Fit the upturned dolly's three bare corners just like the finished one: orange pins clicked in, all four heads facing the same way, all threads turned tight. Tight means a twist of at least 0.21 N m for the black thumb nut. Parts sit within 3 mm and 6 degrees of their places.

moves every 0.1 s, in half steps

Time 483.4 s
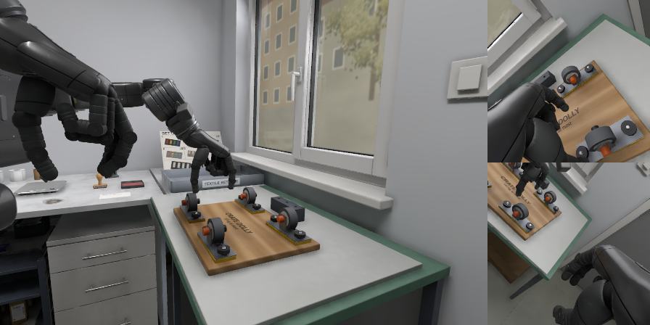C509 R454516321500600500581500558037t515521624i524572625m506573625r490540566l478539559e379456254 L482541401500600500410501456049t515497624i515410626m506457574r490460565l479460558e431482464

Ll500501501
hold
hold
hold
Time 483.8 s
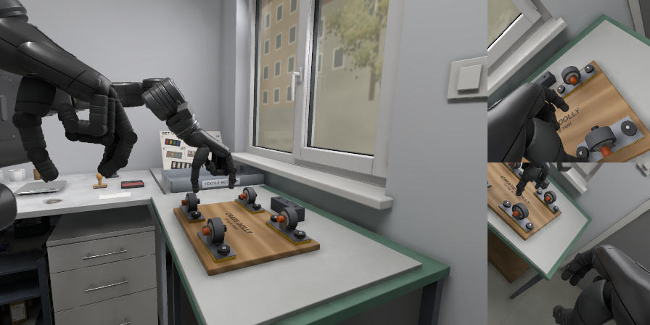C509 R455516321500600500581500558037t515521624i524572625m506573625r490540566l478539559e379456254 L482541401500600501410500456049t515497624i515410626m506457574r490460566l478461559e431482463

hold
hold
hold
hold
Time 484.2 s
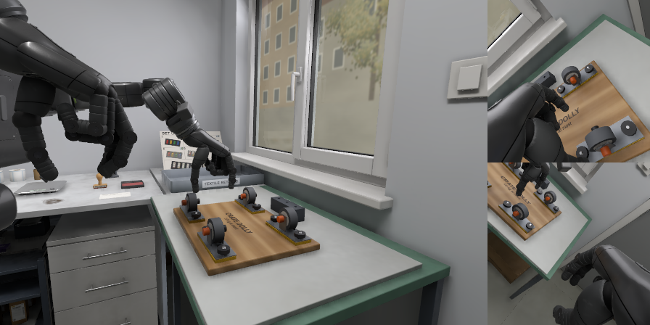C509 R454516321500600500581500558037t515521624i524572625m506573625r490540566l478539559e379456254 L482541401500600501410501456049t515497624i515410626m506457574r490460566l478461559e431482463

done
